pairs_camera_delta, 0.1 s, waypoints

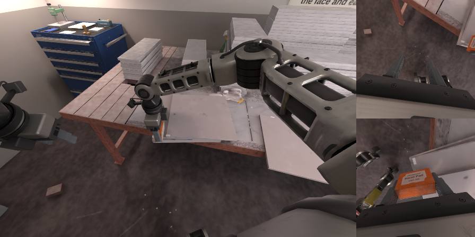R -74 51 559, 9 69 71, 7 -72 69, 73. L -332 60 382, -1 40 92, 100 -3 3, 55. Base. Head -17 46. Camera 1317, 0 -69 -72

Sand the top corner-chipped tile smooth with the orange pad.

R: position x=+6 y=+8 z=+7 rotation rx=+0.1 ry=-0.3 rz=+0.2 grip=-2 | L: position x=+0 y=+0 z=+0 rotation rx=+0.0 ry=-0.3 rz=-0.4 | base forward=+0 left=+0 turn_left=+0.0 | head pan=+0.2 tilt=-0.1
